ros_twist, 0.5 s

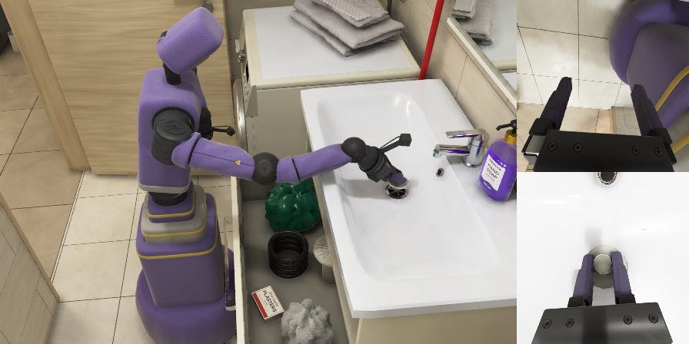R 651 -202 406, 75 10 -66, 12 -99 0, 19. L 109 265 141, 0 0 -100, 0 -100 0, 68. Camera 261 -1129 1299, 2 74 -67, 100 -7 -5

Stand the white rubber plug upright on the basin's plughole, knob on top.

right_twist: {linear: {x: 0.001, y: 0.000, z: -0.052}, angular: {x: 0.00, y: -0.03, z: 0.00}}
right_gripper: {position: 0.000}
left_twist: {linear: {x: 0.000, y: 0.000, z: 0.000}, angular: {x: 0.00, y: 0.00, z: 0.00}}
left_gripper: {position: 0.068}
